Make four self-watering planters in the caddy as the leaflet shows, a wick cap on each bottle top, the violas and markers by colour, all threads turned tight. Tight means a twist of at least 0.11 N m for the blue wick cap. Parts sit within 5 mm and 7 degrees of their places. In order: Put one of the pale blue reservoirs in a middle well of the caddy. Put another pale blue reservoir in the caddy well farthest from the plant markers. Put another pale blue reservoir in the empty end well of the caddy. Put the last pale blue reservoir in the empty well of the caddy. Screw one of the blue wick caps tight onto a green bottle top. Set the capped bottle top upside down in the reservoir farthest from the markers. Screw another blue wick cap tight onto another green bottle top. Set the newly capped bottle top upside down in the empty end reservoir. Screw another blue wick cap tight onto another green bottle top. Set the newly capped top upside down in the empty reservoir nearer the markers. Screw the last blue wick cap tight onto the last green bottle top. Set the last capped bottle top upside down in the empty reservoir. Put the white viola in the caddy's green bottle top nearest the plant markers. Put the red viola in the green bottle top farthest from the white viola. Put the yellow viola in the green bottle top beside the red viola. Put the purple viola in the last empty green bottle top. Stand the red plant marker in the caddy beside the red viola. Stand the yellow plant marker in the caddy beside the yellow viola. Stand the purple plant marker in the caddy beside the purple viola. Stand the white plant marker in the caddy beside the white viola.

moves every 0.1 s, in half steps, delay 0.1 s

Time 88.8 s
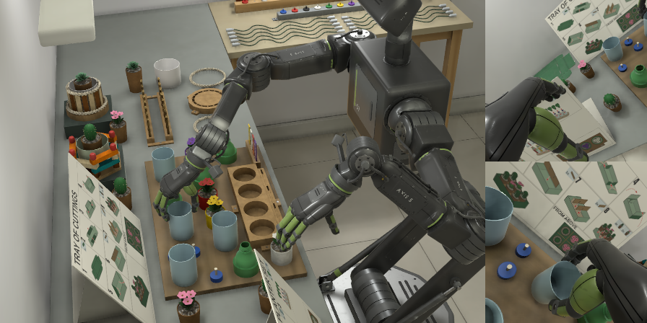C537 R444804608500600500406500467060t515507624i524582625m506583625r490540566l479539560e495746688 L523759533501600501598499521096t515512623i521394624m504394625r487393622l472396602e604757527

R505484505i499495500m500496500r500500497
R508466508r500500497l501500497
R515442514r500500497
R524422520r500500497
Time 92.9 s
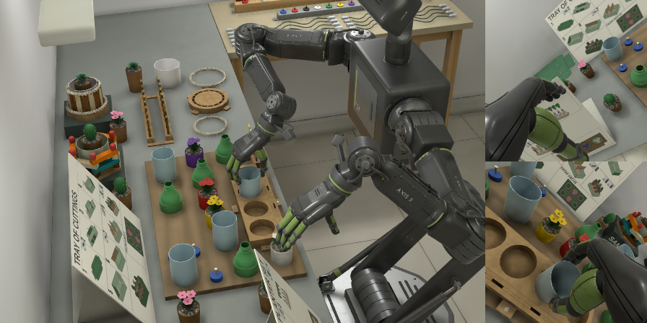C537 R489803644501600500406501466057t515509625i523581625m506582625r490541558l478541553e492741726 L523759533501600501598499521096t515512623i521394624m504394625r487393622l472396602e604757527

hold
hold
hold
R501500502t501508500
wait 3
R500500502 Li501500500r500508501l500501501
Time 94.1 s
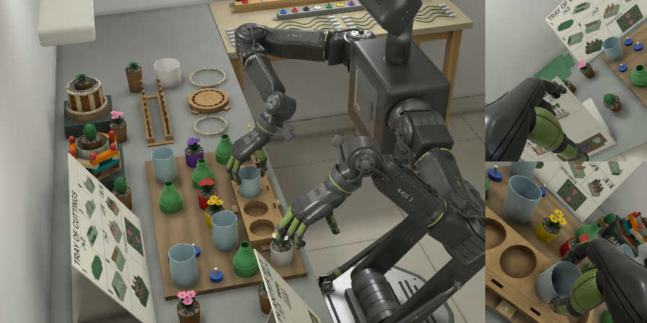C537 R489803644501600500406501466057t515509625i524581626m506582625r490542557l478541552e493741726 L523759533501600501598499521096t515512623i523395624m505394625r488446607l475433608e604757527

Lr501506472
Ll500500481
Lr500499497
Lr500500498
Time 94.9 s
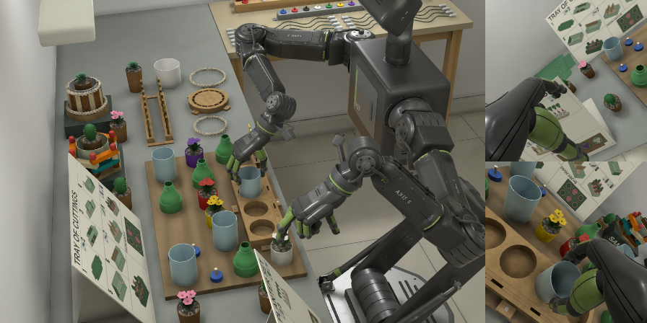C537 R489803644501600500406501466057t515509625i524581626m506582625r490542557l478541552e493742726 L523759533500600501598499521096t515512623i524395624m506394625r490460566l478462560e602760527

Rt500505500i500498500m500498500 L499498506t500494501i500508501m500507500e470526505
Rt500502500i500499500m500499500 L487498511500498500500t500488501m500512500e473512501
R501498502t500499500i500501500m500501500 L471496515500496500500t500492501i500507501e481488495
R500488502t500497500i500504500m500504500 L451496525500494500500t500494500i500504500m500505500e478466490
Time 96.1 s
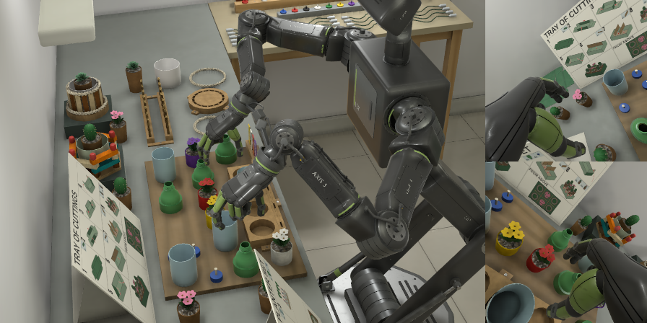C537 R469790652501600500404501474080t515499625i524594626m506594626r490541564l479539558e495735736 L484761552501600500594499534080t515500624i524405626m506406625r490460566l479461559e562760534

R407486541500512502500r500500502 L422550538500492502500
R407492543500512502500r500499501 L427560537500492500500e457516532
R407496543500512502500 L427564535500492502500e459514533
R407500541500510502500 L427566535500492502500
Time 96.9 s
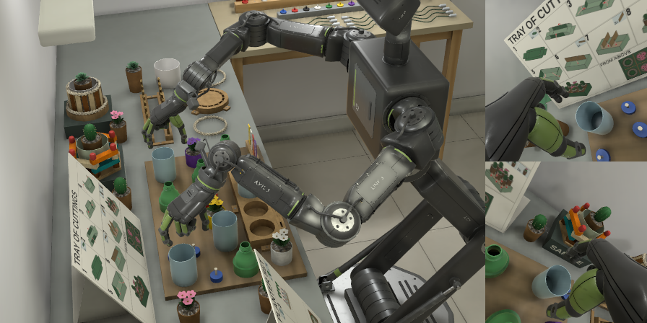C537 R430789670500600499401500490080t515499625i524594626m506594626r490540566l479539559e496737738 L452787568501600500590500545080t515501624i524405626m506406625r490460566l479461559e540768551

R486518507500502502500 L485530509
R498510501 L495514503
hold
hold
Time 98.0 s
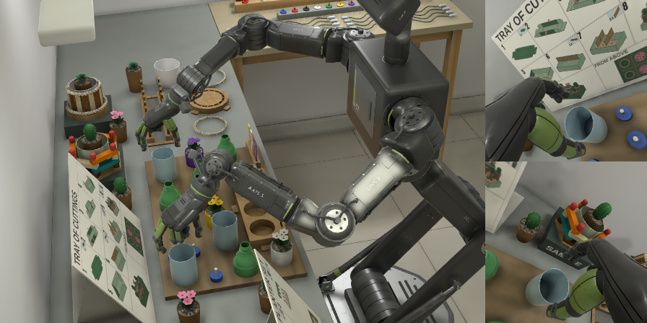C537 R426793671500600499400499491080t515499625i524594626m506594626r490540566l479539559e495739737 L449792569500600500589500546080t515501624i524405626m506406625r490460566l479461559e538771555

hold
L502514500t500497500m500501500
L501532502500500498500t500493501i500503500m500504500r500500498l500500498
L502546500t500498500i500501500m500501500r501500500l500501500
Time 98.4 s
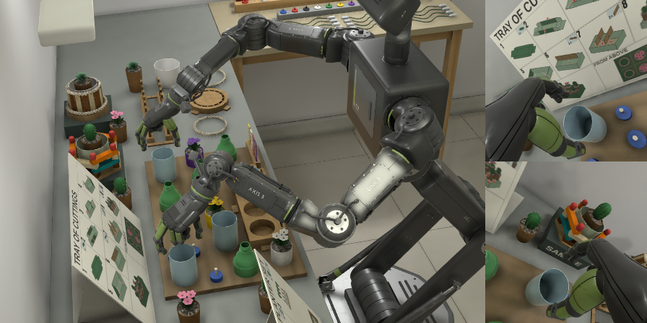C537 R426792671500600499400499491080t515499625i524594626m506594626r490540566l479539559e495739737 L449795569500600500589500546078t515499624i524406626m506407625r490460566l479461559e539772555

L502548500t500494500i500503500m500503500r500500499l500500499
L504538501t500502500i500501500m500499500r500500501l500500501
L504522501t500502500
L502508500r500500501
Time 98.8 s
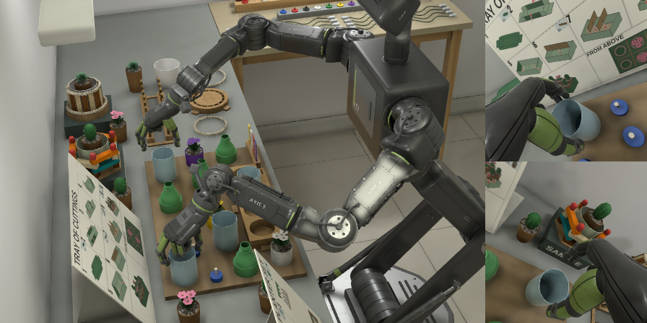C537 R426793671500600499400499491080t515499625i524594626m506594626r490540566l479539559e495739737 L449804569501600500589499546072t515496625i524408626m506409625r490460565l479461559e541776556

hold
hold
Lt500497500i500504500m500505500
hold
Li500504500m500505500
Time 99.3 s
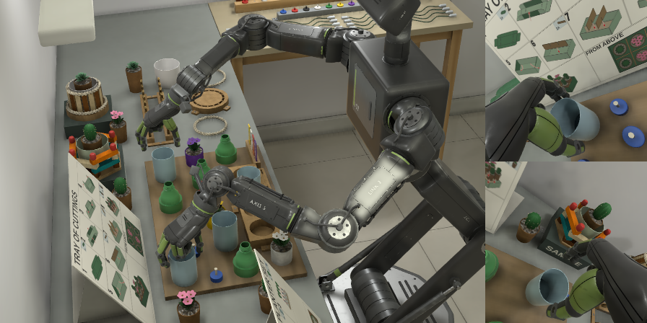C537 R426793671500600499400499491080t515499625i524594626m506594626r490540566l479539559e495739737 L449805569501600500589499546072t515497625i524410626m506410625r490460566l478461559e541777556

Lt500497500i500504500m501505500
Lt500497500i500504500m501505500
Li500504500m500505500
Lt500497500i500504500m500505500
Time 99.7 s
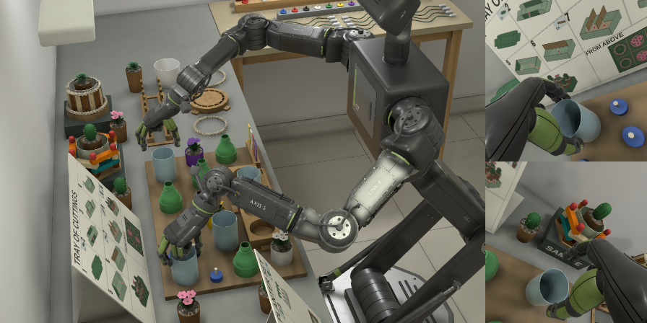C537 R426793671500600499400499491080t515499625i524594626m506594626r490540566l479539559e495739737 L449805569501600500589499546063t515493625i524415626m507416625r490460566l478461559e541777556

Lt500501500i500504500m500501500
Li500505500
Li500505500m500499500
Lt500501500i500505500
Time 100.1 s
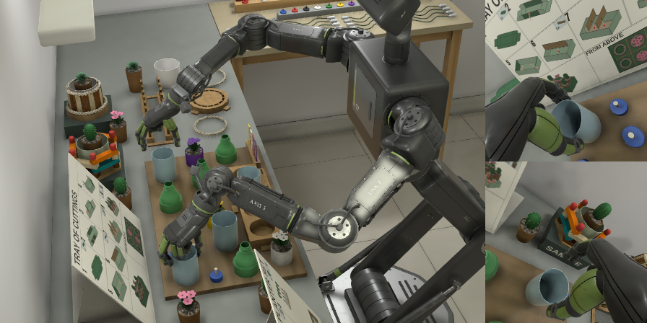C537 R426793671500600499400499491080t515499625i524594626m506594626r490540566l479539559e495739737 L449805569501600500589499546061t515495625i524420626m506418625r490460566l478461559e541777556

Lt500496500i500501500m500502500
Lt500491500i500501499m500505499r500500497l501500498
hold
L504496501i499504500r500500497l501500497
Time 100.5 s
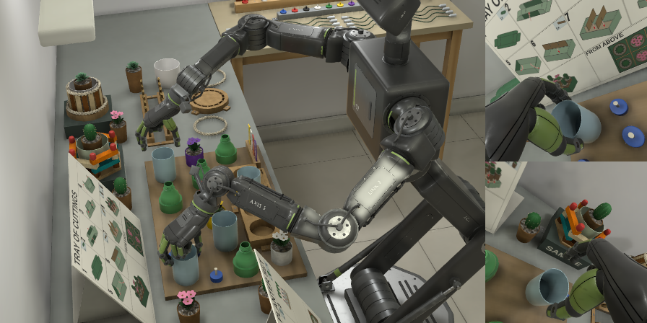C537 R426793671500600499400499491080t515499625i524594626m506594626r490540566l479539559e495739737 L449805569501600500589499546059t515493625i524420625m506419625r490460565l479461558e541777556

L507486504m500504500r500500497
L512472509r500500497l500500498
L522452518t501493500r500500497l500500498
L534436529
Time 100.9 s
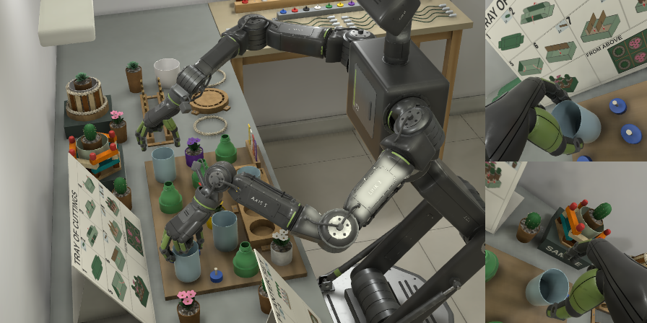C537 R426793671500600499400499491080t515499625i524594626m506594626r490540566l479539559e495739737 L450802570501600500589499546058t515493625i523421626m506420625r490460561l479461556e541776555

L544426538r500499498l500499498
L553422544
L556420547
L556422547t500493500r500499499l500499499e486470497
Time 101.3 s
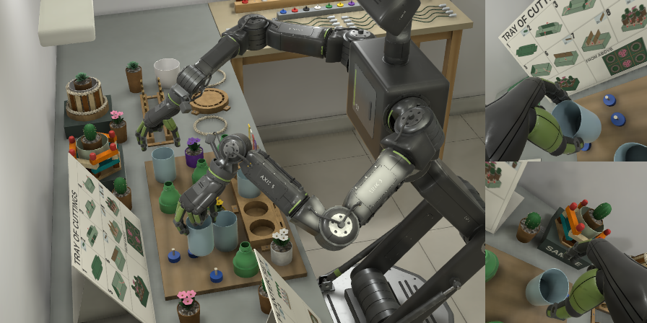C537 R426792671500600499400499491080t515499625i524594626m506594626r490540566l479539559e495739737 L461785579500600500589500546057t516493625i523421626m506420626r490459559l479460553e540773554

L560432550502500500500e491456487
L563444553e497444479
L570462557r499499499e499444479
L575482562e500450482
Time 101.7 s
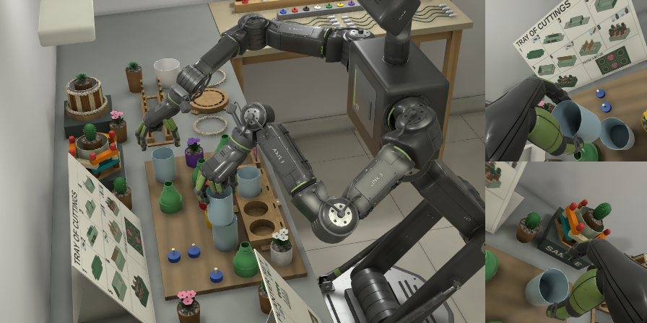C537 R426792671500600499400499491080t515499625i524594626m506594626r490540566l479539559e495739737 L474772589499600500589501546057t516493625i523421626m506420626r490459558l478459553e539765551

L573506562e504460483
L566528556e506464485
R502498499 L558552550e508474485
L551570542e507482489
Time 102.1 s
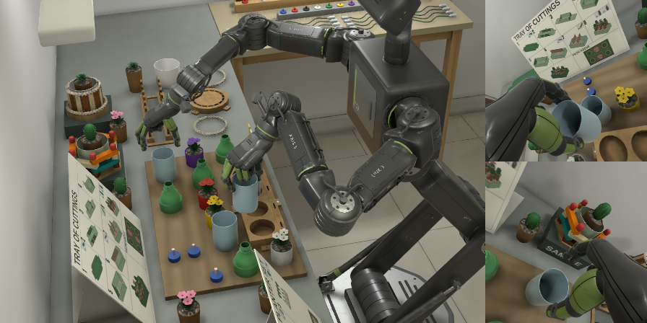C537 R426793671500600499400499491080t515499625i524594626m506594626r490540566l479539559e495739737 L489775601499600499589501546057t516493625i523421626m506420626r490458558l478459553e540755547

L541574533e503490495
L531570524e503496495
L520554517502502500500e503492497
L512534509e502498500
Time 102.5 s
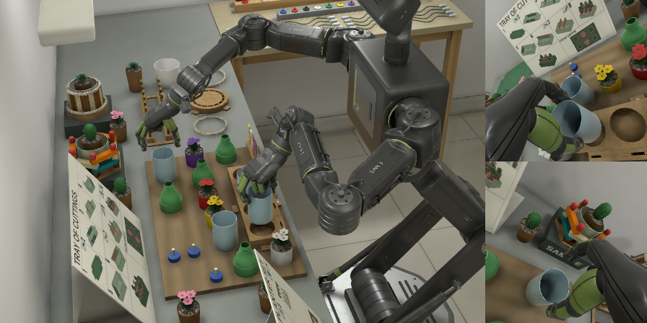C537 R426792671499600499400499491080t515499625i524594626m506594626r490540566l479539559e495739737 L497791608500600500589500546057t516493625i523421626m506420626r490458558l478459553e541753546

L507516504
hold
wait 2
L500498498498500500500
L500500494t499493500i500503499
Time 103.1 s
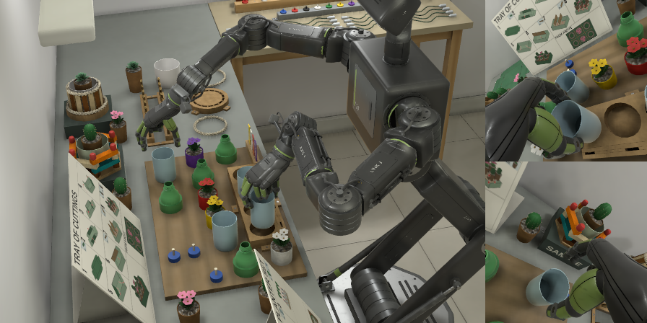C537 R426793671500600499400499491080t515499625i524594626m506594626r490540566l479539559e495739737 L498795609500600500589500545057t516493625i523421626m506420626r490458558l478459553e541753546

L500502492498500500500
L500504490499500498500
L500504492
L501504496
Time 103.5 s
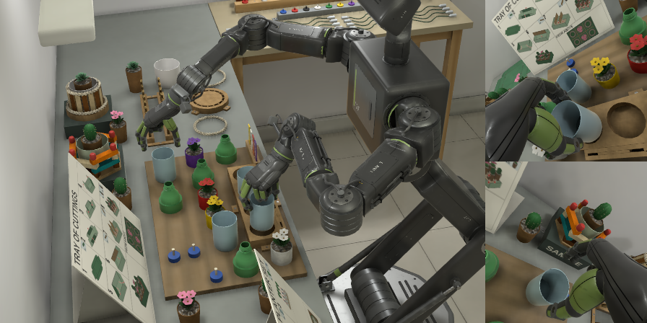C537 R426793671500600499400499491080t515499625i524594626m506594626r490540566l479539559e495739737 L498795607501600499589500546057t515493625i524421625m506420626r490458558l478459553e542753545

L502506499
L502508499
L502510500
L502510500
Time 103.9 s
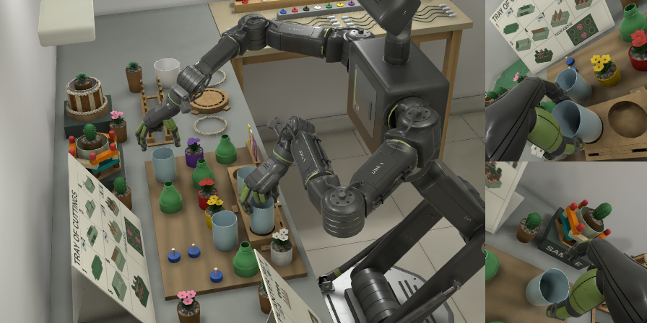C537 R426793671500600499400499491080t515499625i524594626m506594626r490540566l479539559e495739737 L498797606501600499589499545057t515493625i524421625m506420626r490458558l478459553e542754545

L502508500
L502508500
L502510500
L502510500
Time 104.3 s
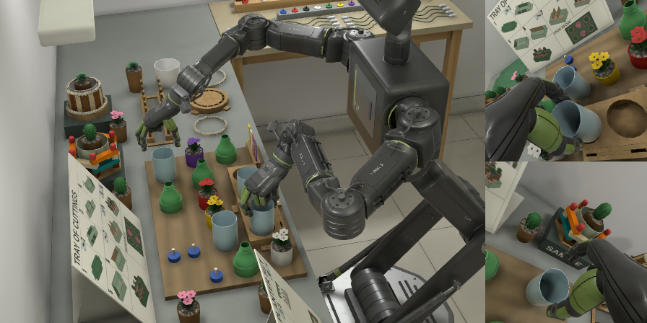C537 R426793671500600499400499491080t515499625i524594626m506594626r490540566l479539559e495739737 L498800606501600499589499546057t515493625i524421625m506420626r490458558l478459553e543755545

L502508500
L502508500
L502508500
L502510500
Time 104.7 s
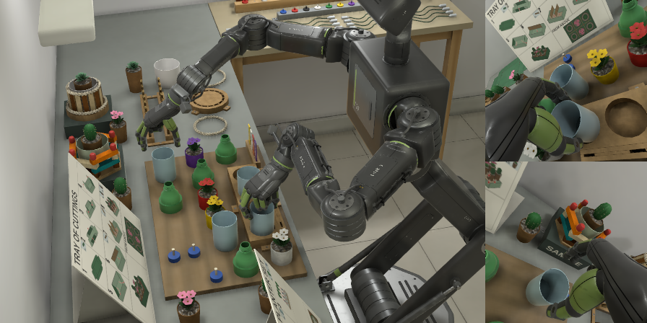C537 R426793671500600499400499491080t515499625i524594626m506594626r490540566l479539559e495739737 L498802606501600499589499546057t515493625i524421625m506420626r490458558l478459553e543756545

L502506500
Lt501493500
hold
hold
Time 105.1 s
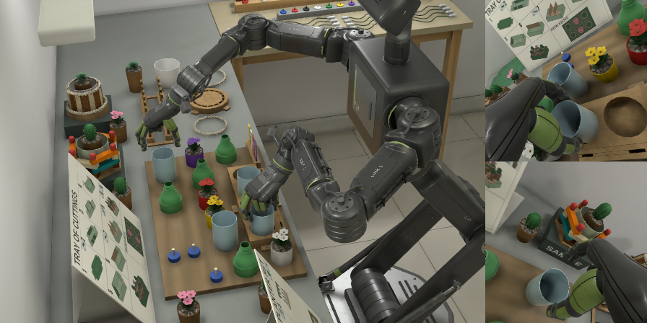C537 R426793671500600499400499491080t515499625i524594626m506594626r490540566l479539559e495739737 L498804606501600499589499546057t515493625i524421625m506420626r490458558l478459553e543757545

R504512501502502499500t500501500m500499500
R507528504t500506501i500498501m500497500r500500498l500500498
R507540504t500501500i499500500m500499500r500500501l501500500
R504542501t500504500i500498500m500498500r500500499l500500499
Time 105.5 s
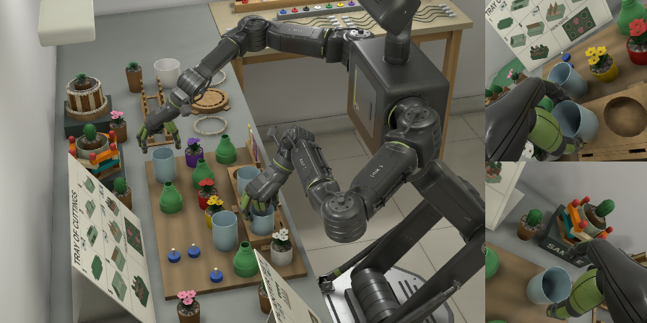C537 R426796671500600500400500492079t515500625i524594626m506593626r490540565l478539559e495740736 L498804606501600499589499546057t515493625i524421625m506420626r490458558l478459553e543757545

R504532501t500504500i500498500m500498500r500500497l501501498
R502518500t500500499i500499500m500499500r500500501l500500501
R502506500t500501500m500498500r500500501l500500501
Rt500497500m500501500
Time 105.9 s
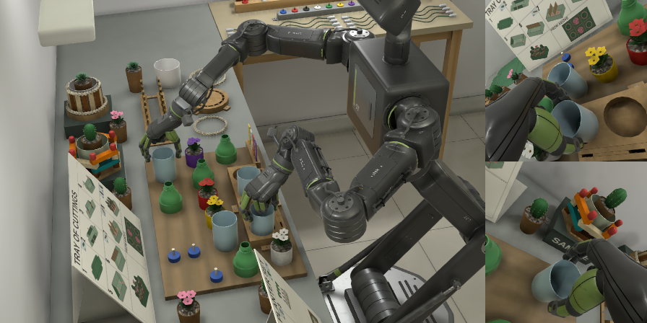C537 R427803671500600500400500492072t515504625i524592626m506591626r490540564l479539557e495744736 L498804606501600499589499546057t515493625i524421625m506420626r490458558l478459553e543757545

Rt500498500r500500501l500500501
hold
Rt500503500i500498500m500495500 Lt500495500
Rm500495500 Lt500498500i500501500m500501500
Rt500504500m500495500 Lt500501500i500499500m500499500
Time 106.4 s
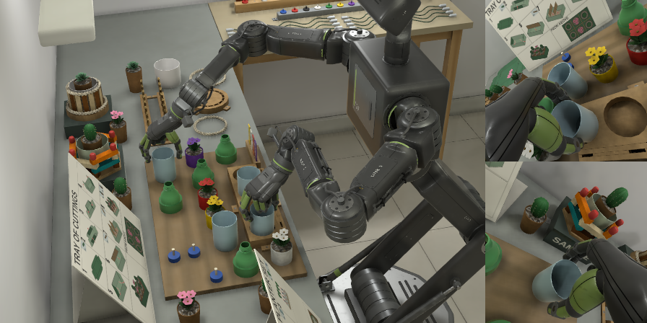C537 R427803671500600500400500492072t515503625i523591626m506589626r490540566l478539560e495744736 L498804606501600499589499546057t515493625i524421625m506420626r490458558l478459553e543757545

Rt500503500i500498500m500495500 Lt500503500i500496500m500496500
Rt500503500m500495500 Lt500505500i500495500m500494500
R502498500t500503500i500498500m500495500 Lt500511500i500486500m500486500r500502503l501502502
Rt500503500i500498500m500495500 Lt500507500m500489500r501503504l500501504
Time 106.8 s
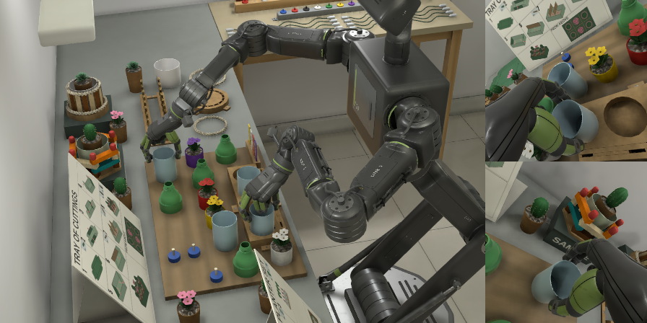C537 R427803671500600500400500492065t515507625i523589626m506584626r490540566l478539560e495744736 L498804606501600499589499546066t515497625i524417625m507415626r490458558l478459553e543757545

Rt500498500m500500499 Lt500502500r500501506
Ri500498500 Ll500500503
Ri500498500 Lr500499503
Ri500497499 Lr500500502l500500502
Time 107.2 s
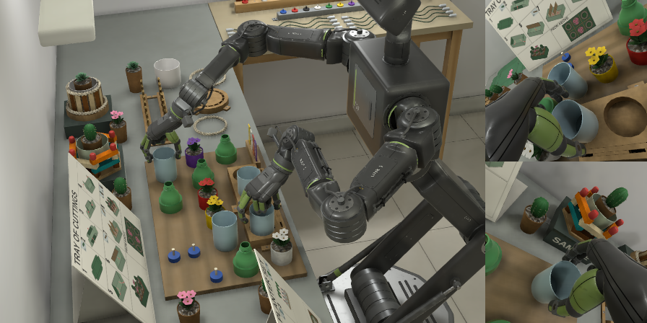C537 R427803671500600500400500492065t515505625i523587626m506583625r490540566l478539560e495744736 L498804606501600499589499546080t515501625i524406625m507406626r490460564l478460557e543757545

Rt500499500 Lr500500502
Ri500496500 Ll501500501
Ri500495500
Rt500499499i500495500 Ll501501501
Rt500499500i500495500
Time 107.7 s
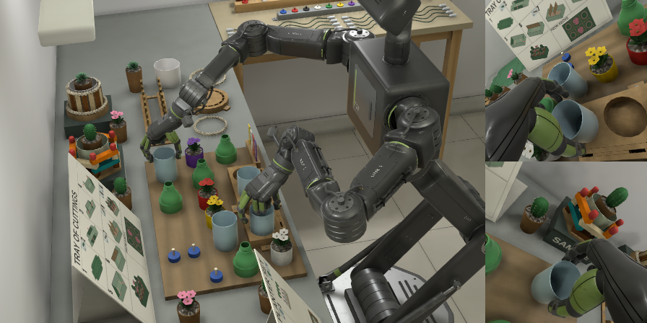C537 R427803671500600500400500492063t515504625i523582625m506583625r490540566l478539560e495744736 L498804606501600499589499546080t515501625i524406625m507406626r490460566l479460559e543757545

Ri500495500
Rt500502500i501500500
Rt500508500i500499500m500498500r500500499l500500499
Rt501511500m500497500r500500497l501500497
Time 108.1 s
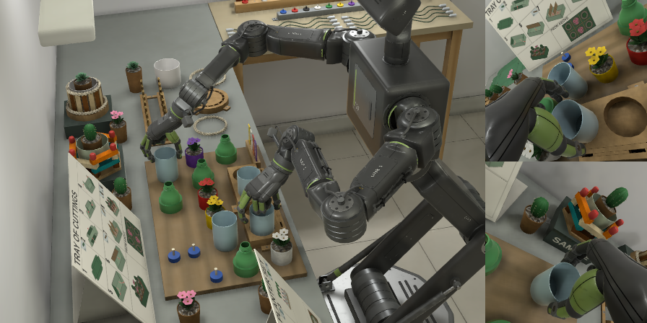C537 R427803671500600500400500492063t515502624i524578625m506583625r490540566l478539560e495744736 L498804606501600499589499546080t515501625i524406625m507406626r490460566l479461559e543757545

R502496500t501508500i499497500
R506484500t501507500i499494499m500496500r500500497 L500484498
R513468499i499493499r500500497l501500497 L497468497500502500500
R521444499t500507500i500493499r500500497 L483450494500510500500e502466492
